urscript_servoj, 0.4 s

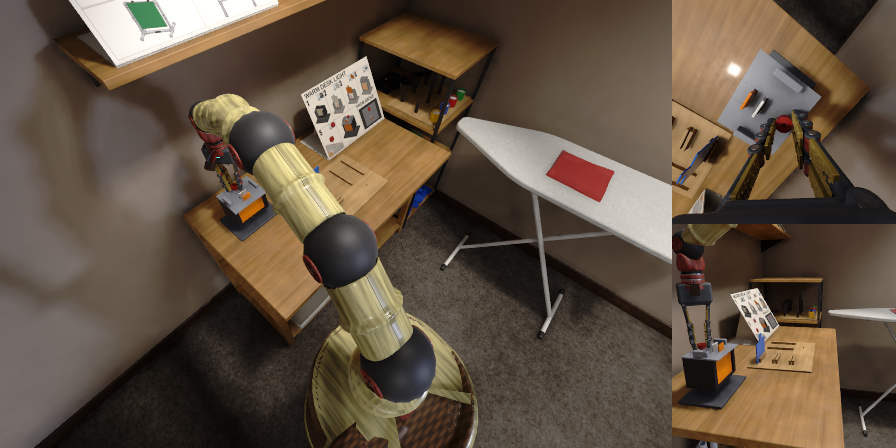R joints 3 47 17 54 0 61 41, 805 -41 167, 0 0 -100, 70 72 0, 26. Torso joints 245. Camera 38 143 945, 43 -37 -82, -65 -76 1
servoj([0.0536, 0.8153, 0.3037, 0.9422, -0.0013, 1.0709, 0.7163])
rq_move(205)
set_torso([0.245])

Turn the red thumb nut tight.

servoj([0.0526, 0.8220, 0.3008, 0.9370, 0.0024, 1.0807, 1.5961])
rq_move(222)
